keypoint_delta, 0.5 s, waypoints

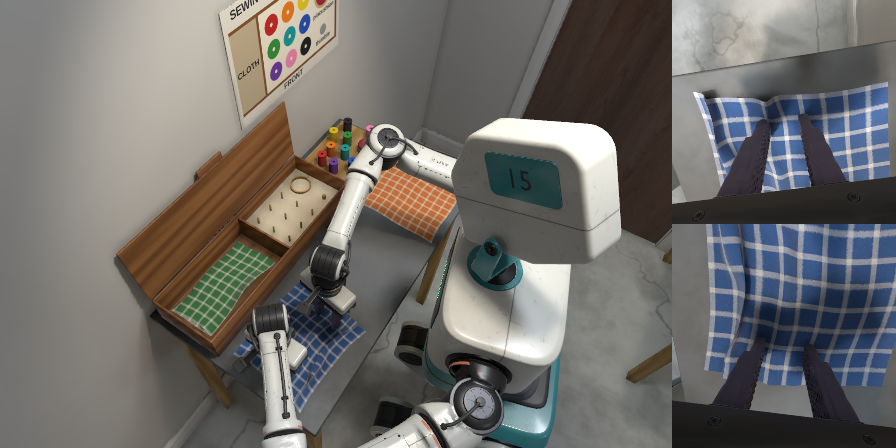R -7 1094 499, 0 100 0, -74 0 67, 43. L -112 1094 372, 0 100 0, -83 0 56, 34. Base. Camera 1107, 1 81 58, 100 -1 0

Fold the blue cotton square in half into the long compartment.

R500502501494499505506500494 L499501499506501498497501505 B499500500
